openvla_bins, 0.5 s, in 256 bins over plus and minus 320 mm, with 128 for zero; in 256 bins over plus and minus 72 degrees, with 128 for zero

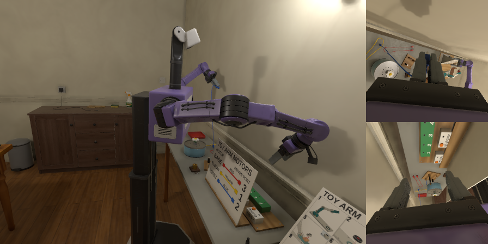R 428 165 875, -29 65 70, -88 10 -46, 75. L 276 -291 1579, 51 80 -31, 28 -50 -82, 11. Base. Camera 1442, 6 -96 -28

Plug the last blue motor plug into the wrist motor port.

128 128 129 128 128 129 203 135 99 100 108 83 135 0 128 128 128
